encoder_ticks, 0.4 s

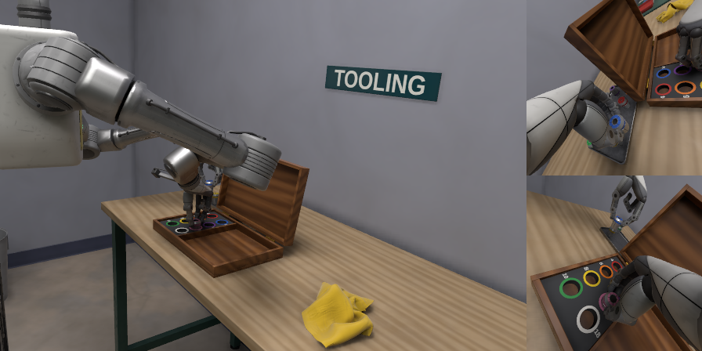R joints 62 26 -80 108 -150 68 -114, 465 85 49, 0 0 -100, 81 59 0, 29, tips 15 26 134, 26 71 136, 7 72 136, -11 47 60. L joints 16 45 -17 113 57 -68 -8, 597 300 101, 3 -4 -100, -74 67 -5, 24, tips 15 -30 134, 26 -70 135, 6 -69 135, -11 -47 60. Torso joints 841. Base. Camera 21 -1076 534, 49 84 -26, 87 -49 7
2752,2346,1136,3280,338,2816,749,29,15,26,134,26,71,136,7,72,136,-11,47,60,2230,2562,1858,3335,2693,1269,1954,24,15,-30,134,26,-70,135,6,-69,135,-11,-47,60,841,0,0,2048

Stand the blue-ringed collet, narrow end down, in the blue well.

2779,2415,1168,3358,394,2837,734,45,14,18,134,26,81,136,7,82,135,-11,46,65,2157,2570,1842,3495,2664,1248,1993,9,16,-55,126,24,-55,131,6,-58,131,-11,-47,60,842,0,0,2048
